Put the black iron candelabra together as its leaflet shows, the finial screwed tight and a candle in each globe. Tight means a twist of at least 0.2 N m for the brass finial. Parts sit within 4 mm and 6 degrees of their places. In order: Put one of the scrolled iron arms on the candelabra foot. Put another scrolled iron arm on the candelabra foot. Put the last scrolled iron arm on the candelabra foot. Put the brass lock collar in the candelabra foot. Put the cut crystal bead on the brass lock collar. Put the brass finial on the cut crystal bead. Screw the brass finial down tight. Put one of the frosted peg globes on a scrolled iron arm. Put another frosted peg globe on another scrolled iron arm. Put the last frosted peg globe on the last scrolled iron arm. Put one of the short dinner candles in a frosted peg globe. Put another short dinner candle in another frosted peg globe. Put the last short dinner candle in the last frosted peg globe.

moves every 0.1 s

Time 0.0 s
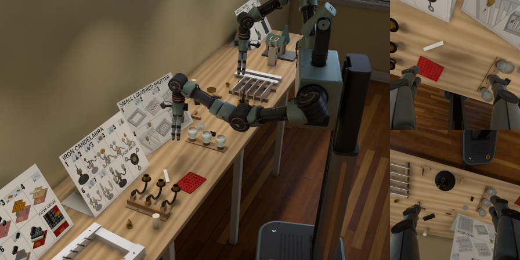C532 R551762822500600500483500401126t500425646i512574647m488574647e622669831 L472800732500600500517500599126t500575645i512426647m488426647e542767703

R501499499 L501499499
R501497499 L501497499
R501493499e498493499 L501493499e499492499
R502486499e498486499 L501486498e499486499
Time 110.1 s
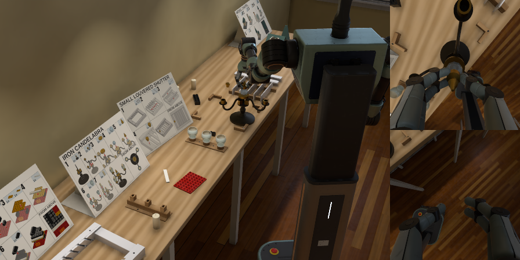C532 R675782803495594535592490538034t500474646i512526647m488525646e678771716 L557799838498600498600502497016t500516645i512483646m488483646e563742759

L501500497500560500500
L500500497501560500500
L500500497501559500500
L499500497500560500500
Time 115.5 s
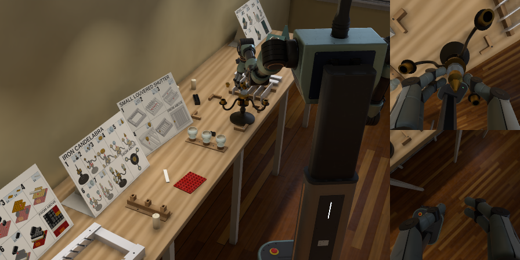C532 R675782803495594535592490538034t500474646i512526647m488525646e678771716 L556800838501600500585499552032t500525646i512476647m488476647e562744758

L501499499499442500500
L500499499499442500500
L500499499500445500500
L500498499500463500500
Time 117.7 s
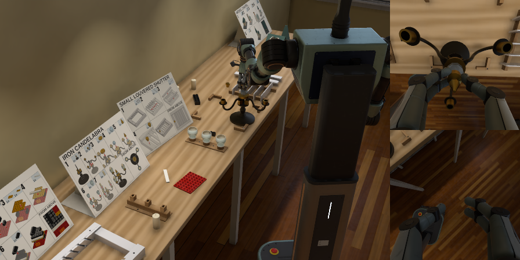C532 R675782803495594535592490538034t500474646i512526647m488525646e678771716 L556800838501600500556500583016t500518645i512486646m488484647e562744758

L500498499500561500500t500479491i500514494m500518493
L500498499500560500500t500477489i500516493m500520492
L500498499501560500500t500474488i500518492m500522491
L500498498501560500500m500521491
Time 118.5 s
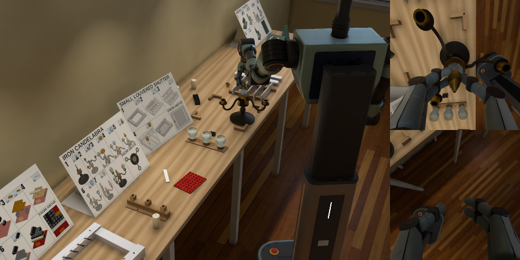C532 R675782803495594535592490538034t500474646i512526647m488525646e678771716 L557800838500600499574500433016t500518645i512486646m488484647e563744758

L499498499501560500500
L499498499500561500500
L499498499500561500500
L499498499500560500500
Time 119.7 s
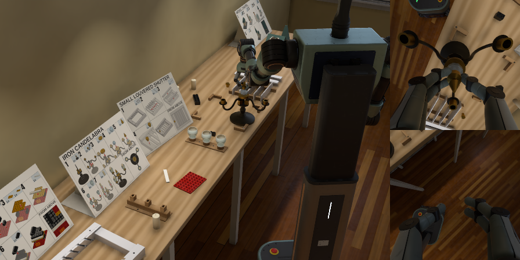C532 R675782803495594535592490538034t500474646i512526647m488525646e678771716 L556800837500600501401500514016t500518645i512486646m488484647e562744757

L500498500500560500500
L501498500500561500500
L501498499501560500500
L501498499501556500500
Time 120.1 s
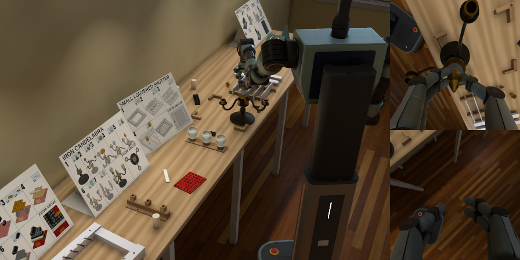C532 R675782803495594535592490538034t500474646i512526647m488525646e678771716 L556800838500600500436500577016t500517645i512486646m488484647e562744758

L501498499501538500500
hold
hold
L501498499500500500500
hold
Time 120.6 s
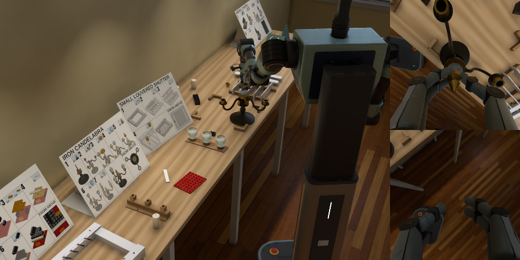C532 R675782803495594535592490538034t500474646i512526647m488525646e678771716 L556800838501600500475500597016t500517645i512486646m488484647e562744758

hold
L501498499500499500500t500481491i500514494m500516494
L500498499500497500500t500493497i500505498m500506498
L500498499500494500500t500501500i500499500m500499500
L501498499500487501500t500502500i500498500m500498500
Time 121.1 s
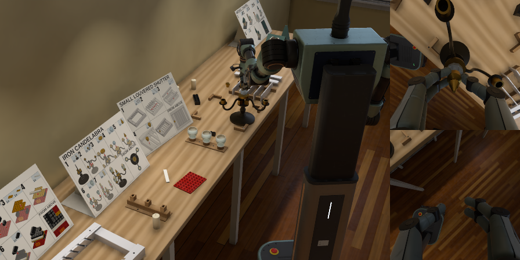C532 R675782803495594535592490538034t500474646i512526647m488525646e678771716 L556800838501600500472500596017t500518645i512485646m488483647e562744758

L501498499500470501500t500503500i500497500m500497500
L501499499500452500500t500504500i500496500m500497500
L500499498500443500500t500506500i500492500m500495500
L500499498500441500500t500504500i500492500
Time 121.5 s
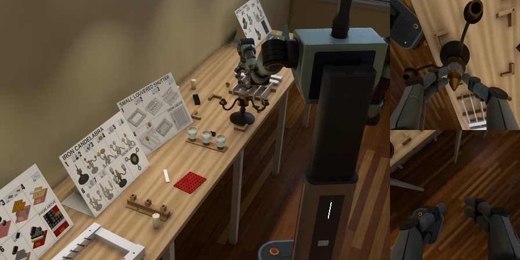C532 R675782803495594535592490538034t500474646i512526647m488525646e678771716 L556800838500600500431500572025t500522645i512481647m488479647e563744758

L500499498500441500500i500495500
L500499498500442500500i500499500
L500499498500442500500
L500499499500440500500
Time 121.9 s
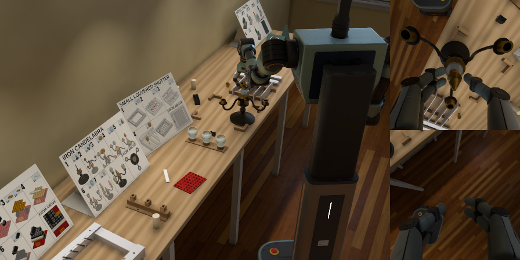C532 R675782803495594535592490538034t500474646i512526647m488525646e678771716 L556800838500600500401500487032t500525645i512475647m488476647e563744758

L500499499500441499500
L500498499500440499500
L500499498500441500500
L500499498500441500500
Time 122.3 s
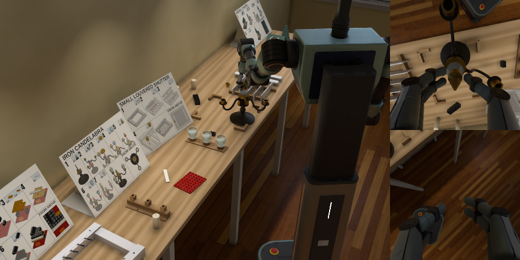C532 R675782803495594535592490538034t500474646i512526647m488525646e678771716 L556800838500600500443500418032t500525645i512476647m488476647e562744758

L500499499500441500500
L500498499500442500500
L500499499500440500500
L500499498500440500500
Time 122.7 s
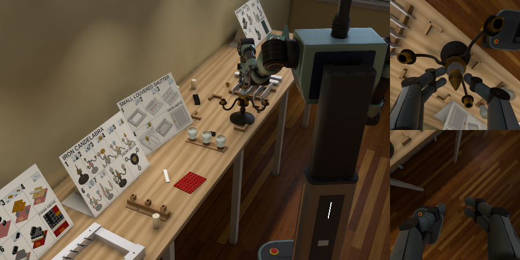C532 R675782803495594535592490538034t500474646i512526647m488525646e678771716 L556800838500600500522500403032t500525645i512476647m488476647e563744758

L500499498500440500500
L500499499500442500500
L501499499500441500500
L501498499500441500500
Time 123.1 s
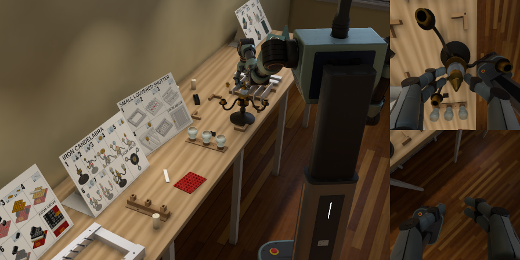C532 R675782803495594535592490538034t500474646i512526647m488525646e678771716 L556800838500600500581500442032t500525645i512476647m488476647e563744758

L500498499500440500500
L500499499500440500500
L500499498500440500500
L500499498501441500500
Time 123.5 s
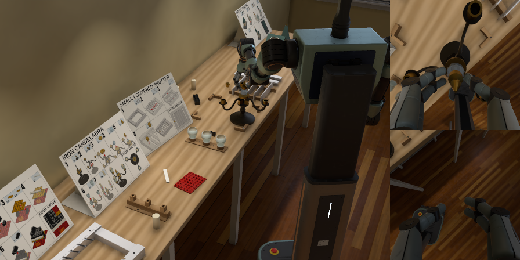C532 R675782803495594535592490538034t500474646i512526647m488525646e678771716 L556800838500600500595500531032t500525645i512476647m488476647e562744758

L500498499501440500500
L500499499500441500500
L500499499500442500500
L500499498500444500500
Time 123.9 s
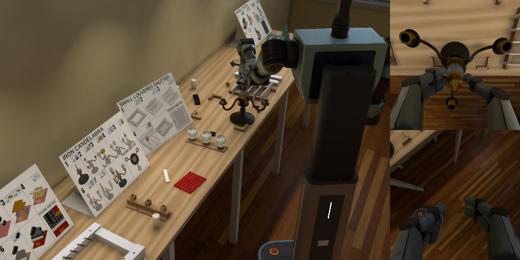C532 R675782803495594535592490538034t500474646i512526647m488525646e678771716 L556800838500600500540500591032t500525645i512476647m488476647e562744758

L501499499500464500500
L501499499500485500500
hold
hold
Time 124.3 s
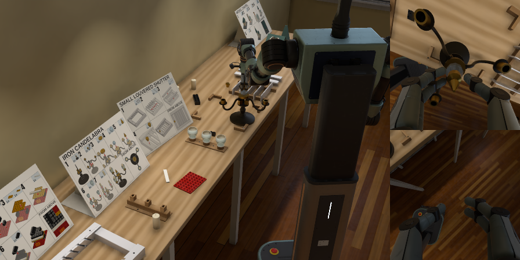C532 R675782803495594535592490538034t500474646i512526647m488525646e678771716 L556800838500600500509500600032t500525645i512476647m488476647e563744758

Lt500496500i500505500m500506500
Lt500495500
Lt500495500i500505500m500506499
Lt500495500i500505500m500507499
Lt500495500i500505500m500506500
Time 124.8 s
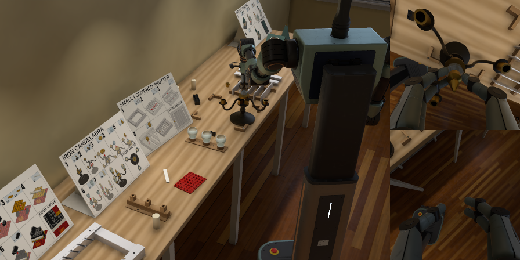C532 R675782803495594535592490538034t500474646i512526647m488525646e678771716 L556800838500600500509500600021t500520646i512481647m488482647e563744758

Lt500500499i500505500m500501500
Lt500499500i500501500m500501500
Lt500489496i500507497m500508496
Lt500480492i500513494m500515494
Li500513495m500515494
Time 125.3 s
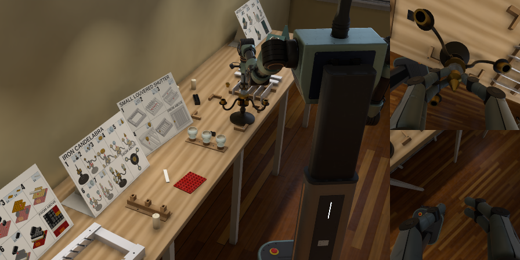C532 R675782803495594535592490538034t500474646i512526647m488525646e678771716 L556800838500600500509500600017t500518645i512485646m488484646e563744758

L500498498500504500500
L500498498500524500500
L500498498500545500500
L500498498500557500500t500481492i500512495m500516494
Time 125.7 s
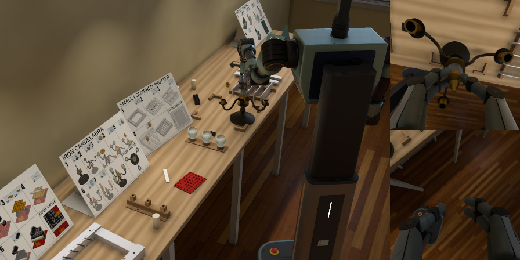C532 R675782803495594535592490538034t500474646i512526647m488525646e678771716 L556800838500600500540500592016t500518645i512485646m488484646e563744758

L500498498500559500500
L500498498500561500500t500479490i500514494m500517493
L500498498501560500500t500477489i500516494m500519492
L500498498501560500500t500475488i500516493m500520491
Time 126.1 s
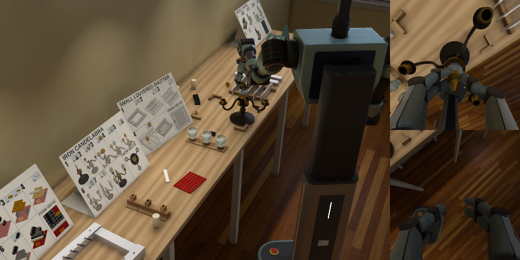C532 R675782803495594535592490538034t500474646i512526647m488525646e678771716 L557800838500600500595500531015t500517645i512486646m488485646e563744758

L499498499500560500500
L499498499500560500500
L499498499500560500500
L499498499501560500500
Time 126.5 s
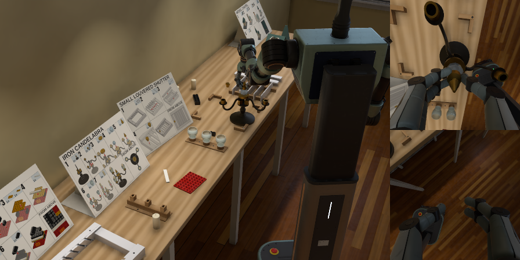C532 R675782803495594535592490538034t500474646i512526647m488525646e678771716 L557800838500600500586500449015t500517645i512486646m488485646e563744758

L499498499501560500500
L499498499501560500500
L499498499500560500500
L499498499500560500500
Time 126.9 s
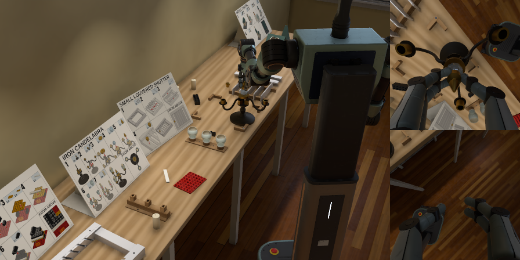C532 R675782803495594535592490538034t500474646i512526647m488525646e678771716 L557800837500600500520500402015t500517645i512486646m488485646e563744758

L499498500500561500500
L499498500501561500500
L499498500501560500500
L500498500500559500500
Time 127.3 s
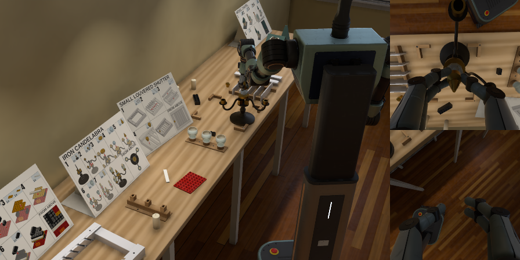C532 R675782803495594535592490538034t500474646i512526647m488525646e678771716 L556800837500600500439500421015t500517645i512486646m488485646e563744758

L500498500500561500500
L500498500500561500500
L500498500501560500500
L500498500501559500500
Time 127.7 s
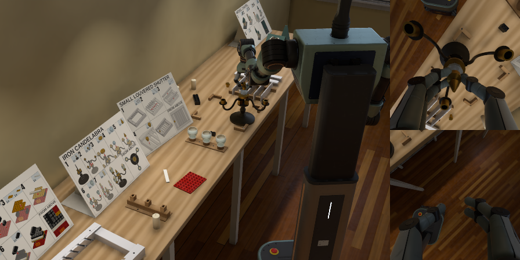C532 R675782803495594535592490538034t500474646i512526647m488525646e678771716 L556800837500600499401500484015t500517645i512486646m488485646e563744758

L500498499501559500500
L500498499500560500500
L501498499500560500500
L501498499500560500500
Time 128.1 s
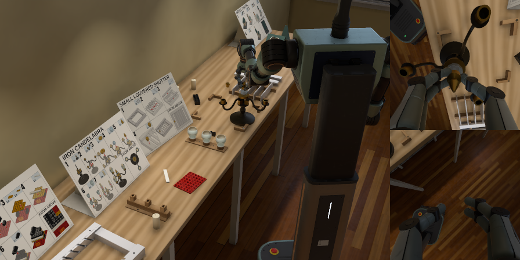C532 R675782804495594535592490538034t500474646i512526647m488525646e678771716 L556800838500600500429500570015t500517645i512486646m488485646e562744758

L501498499500557500500
L500498499500537500500
L500498498500514500500t500478490i500514495m500518493
L500498498501503500500t500483493i500510497m500514495
